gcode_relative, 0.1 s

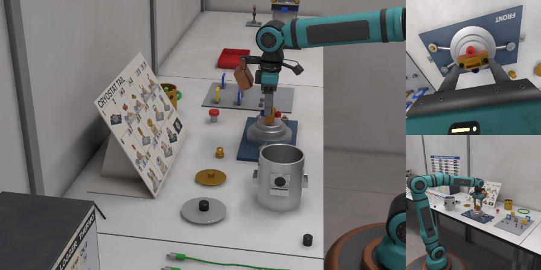R 459 -249 110, 0 1 -100, 35 94 1, 67. Camera 954 1373 827, -16 -89 -44, -98 17 1

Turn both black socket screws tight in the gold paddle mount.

G91 G1 X-1.8 Y3.0 Z-0.3 A0.0 B0.0 C0.0 S65.9
